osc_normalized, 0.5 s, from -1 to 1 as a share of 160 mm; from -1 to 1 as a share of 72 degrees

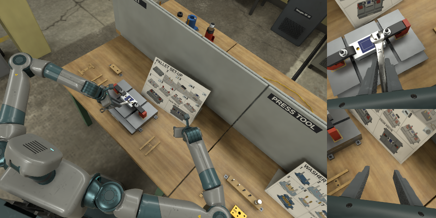R 555 -414 182, 48 22 -85, 42 -91 0, 60. L 581 -5 144, 36 -34 -87, -69 -73 0, 17. Base. Camera 25 -387 1239, 50 9 -86, 34 -93 10

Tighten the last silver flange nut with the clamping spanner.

[0.000, 0.000, 0.000, 0.000, 0.000, 0.000, 0.07, 0.063, 0.046, -0.046, 0.003, 0.001, 0.454, 1.00, 0.000, 0.000, 0.000]
